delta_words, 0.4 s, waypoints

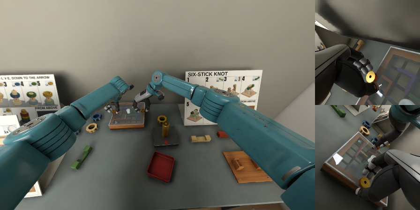R -88 439 459, 0 100 -1, -100 0 1, 33, tips 15 23 124, 23 71 125, 7 71 125. L -259 438 451, 0 100 0, 94 0 -34, 33, tips 15 -23 124, 24 -70 125, 7 -71 126. Base. Head -14 41. Camera 500, 0 66 75, 100 0 0

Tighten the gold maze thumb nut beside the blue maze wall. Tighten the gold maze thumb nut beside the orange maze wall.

R away 1 tipaway 0 close 6t500505500i500495500m500495500 L right 0 tipaway 0 close 6t500495500i500505500m499506499 B500500500
